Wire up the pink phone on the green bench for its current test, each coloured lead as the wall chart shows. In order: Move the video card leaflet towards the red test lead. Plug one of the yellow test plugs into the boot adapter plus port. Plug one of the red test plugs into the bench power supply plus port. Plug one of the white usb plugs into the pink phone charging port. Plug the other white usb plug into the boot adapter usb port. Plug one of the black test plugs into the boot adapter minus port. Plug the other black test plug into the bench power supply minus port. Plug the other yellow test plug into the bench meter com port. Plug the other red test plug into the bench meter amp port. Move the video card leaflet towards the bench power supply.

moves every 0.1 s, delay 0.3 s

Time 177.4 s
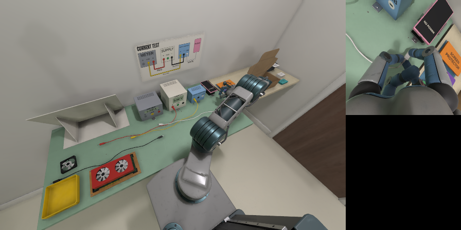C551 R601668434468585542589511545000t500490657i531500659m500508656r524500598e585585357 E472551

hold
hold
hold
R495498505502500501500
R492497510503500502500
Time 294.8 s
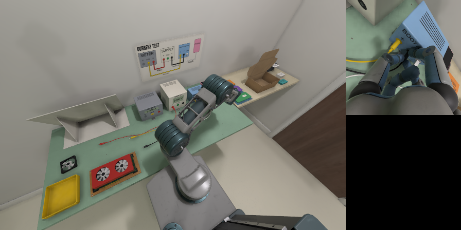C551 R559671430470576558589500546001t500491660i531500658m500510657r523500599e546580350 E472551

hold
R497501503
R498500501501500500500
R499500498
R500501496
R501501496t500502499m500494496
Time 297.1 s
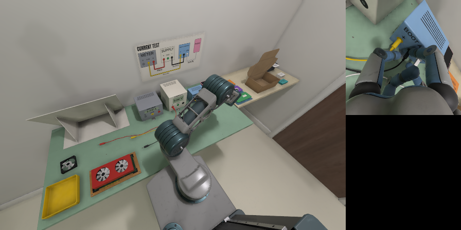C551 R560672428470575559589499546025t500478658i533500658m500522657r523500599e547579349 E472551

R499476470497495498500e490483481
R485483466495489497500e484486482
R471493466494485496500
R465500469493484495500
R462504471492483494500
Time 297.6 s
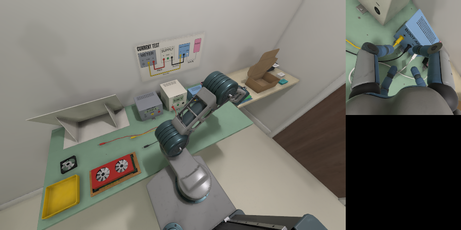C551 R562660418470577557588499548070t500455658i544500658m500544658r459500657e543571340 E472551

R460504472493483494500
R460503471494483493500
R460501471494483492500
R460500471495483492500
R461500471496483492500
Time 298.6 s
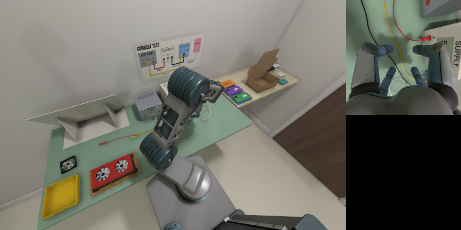C551 R523659385469592521545494589071t500455658i544500658m500545658r456500658e512557324 E472551

R460500471497484491500
R461500471496483491500
R461500471496483491500e477497472
R461502471497484491500e480499472
R462504472498485492500
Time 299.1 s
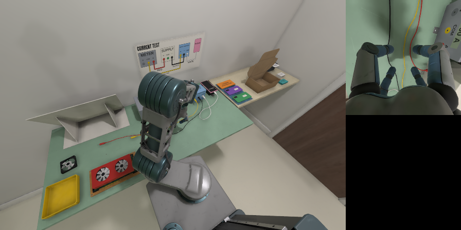C551 R503659369480598509515494599071t500455658i544500658m500545658r456500658e495552310 E472551

R465506474499485492500
R468508476500486493500
R470510478501487494500
R472511479501489494500
R474512480501489494500
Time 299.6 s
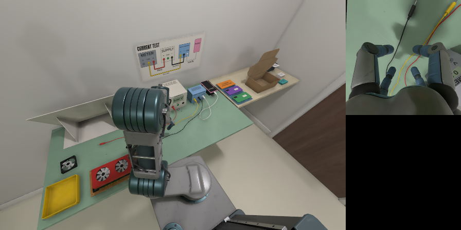C551 R483661353495600500484499599071t500455658i544500658m500545658r456500658e485551297 E472551

R475511481502489495500
R478510483502491495500
R482509486501493496500
R490505492500495498500
hold
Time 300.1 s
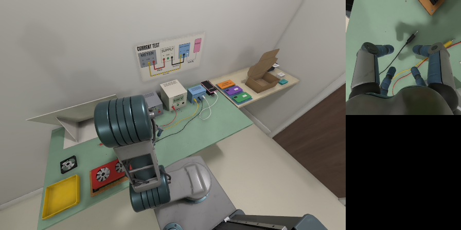C551 R469667342506600503463499593071t500455658i544500658m500545658r456500658e478552290 E472551

R500500500500500500500
hold
hold
Rt500511500m500490500r510500500
Rt500513502m500494502r506500502
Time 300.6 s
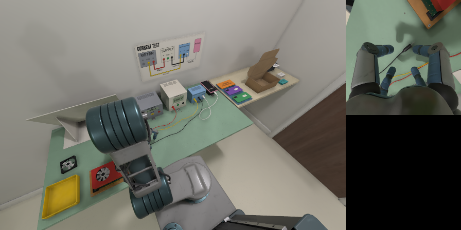C551 R464669338509599504456500590071t500455658i544500658m500545658r456500658e475552289 E472551

Rt500514501m500494502r516500496
Rt500514499m500492501r516500495
Rm500490500r515500495
Rt500506499m500489499r515500494
Rm500490498r514500493
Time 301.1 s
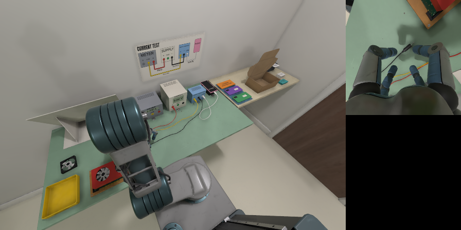C551 R464669338509599504457500590052t500467659i544500658m500538659r464500658e476552289 E472551

Rr514500493
Rm500496499r513500492
Rr513500491
Rr512500491
Rr512500490
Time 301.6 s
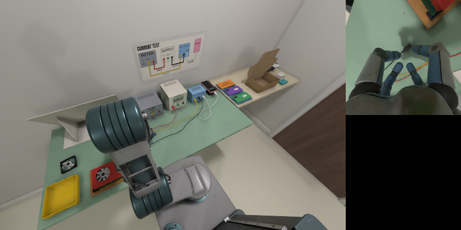C551 R464669338509599504457500590027t500478658i544500658m500524658r488500648e476552289 E472551

R500501500r511500489
R500509498500501500500r510500489
R501517496r510500489
R501518497500501500500r509500488
R500515498r508500488
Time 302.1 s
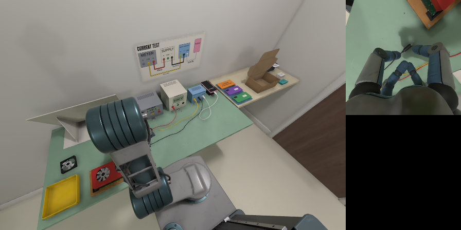C551 R464670338509599504457500590025t500478658i544500658m500522658r507500634e475552289 E472551

R500511499r508500487
R500508500r507500487
R501505500r504500489
Rr502500492
Rr500500493
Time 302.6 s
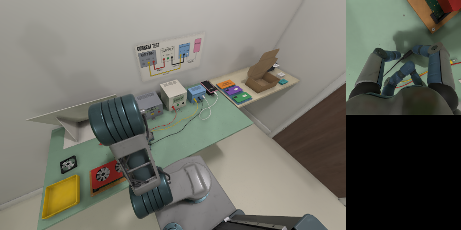C551 R464678337510599504458500591025t500478658i544500658m500522658r520500616e473555294 E472551

Rr500500494
Rr500500494
Rr500500496
hold
Rt500510500m500493500
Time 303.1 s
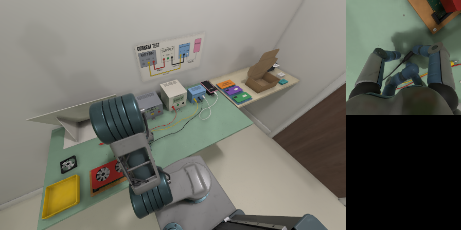C551 R464679337509600504458500591025t500478658i544500657m500522658r524500603e473555295 E472551

hold
Rt500510499m500493500
Rm500491498
Rt500503500m500490497
Rm500491497
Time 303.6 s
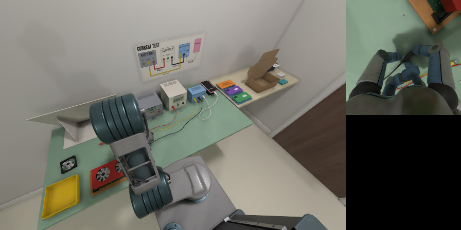C551 R464679337509600504458500591013t500485658i544500657m500518658r524500599e473555295 E472551

Rt500503500m500490496
Rt500505499m500489496
Rt500507497m500488495
Rt500509495m500487493
Rt500510493m500485491
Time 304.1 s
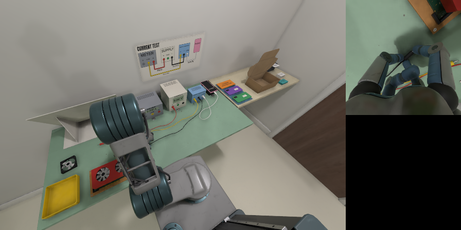C551 R464679337509600504458500591003t500488659i545500657m500510657r524500599e473555295 E472551

Rt500512492
hold
R500500500
R500495500
R500490500
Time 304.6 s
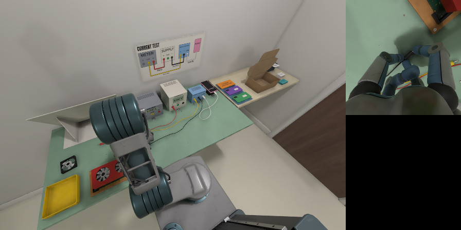C551 R464679337509600504458500591001t500489658i545500657m500509657r524500599e473555295 E472551

R500488500t500502500m500493495
R500488500t500503500m500492494
R500488500t500504500m500490493
R500488500t500507498m500487492
R500492500t500510496m500487492
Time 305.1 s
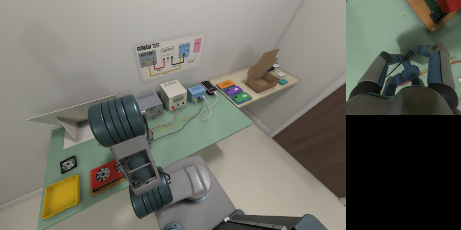C551 R464675337509599504458500591001t500489658i545500658m500510657r524500599e474554293 E472551

Rt500512493m500487493
hold
hold
Rt500503497i490500500m500495498
Rt500504496i491500500m500493497
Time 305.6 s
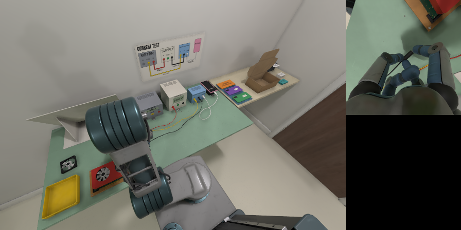C551 R464671337509599504458500591000t500488660i545500658m500508655r524500599e475552289 E472551

Rt500506495i490500500m500490496
Rt500509494i491500500m500489495
Rt500512494i491500500m500488494
Rt500515494m500486492
Rt500514496i498500499
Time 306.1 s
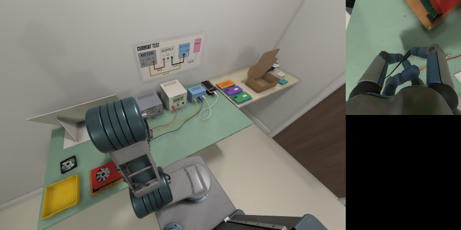C551 R464671337509599504458500591001t500488658i536500658m500508656r524500599e475552289 E472551

hold
hold
hold
R504498505500504502500
R509496511500509503500
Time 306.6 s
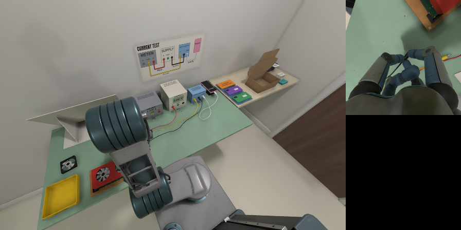C551 R464671337509599504458500591000t500491658i529500657m500510658r524500599e475552289 E472551

R514494516500512504500
R516493518499514505500
R517492520499516506500
R518491522499518506500e511501509
R519492522500518506500
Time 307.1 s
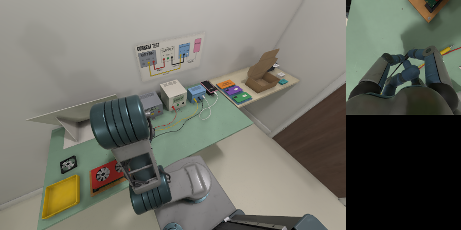C551 R467669341506600503468499595000t500491659i529500657m500511658r524500599e477552291 E472551

R520492521500517506500
R521493522500517506500
R523494522500517506500
R525495521501518506500
R526495521501518506500
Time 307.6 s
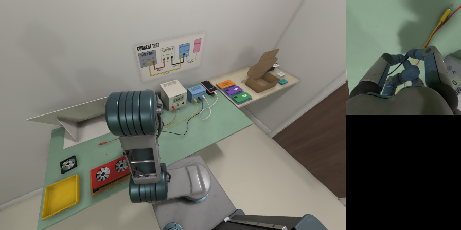C551 R477665352496600502500498600000t500491659i529500657m500511658r524500599e483552297 E472551

R528497521502517506500
R530498520502517505500
R532499520503517505500
R533500521504518505500
R533500521504518506500
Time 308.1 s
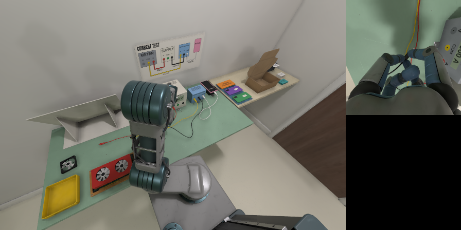C551 R490662363486599506532498595000t500491659i529500657m500511658r524500599e489552305 E472551

R533500520503517506500
R534500520503517505500
R534500521504517505500
R533500524504517505500e520508514
R534501528504518504500
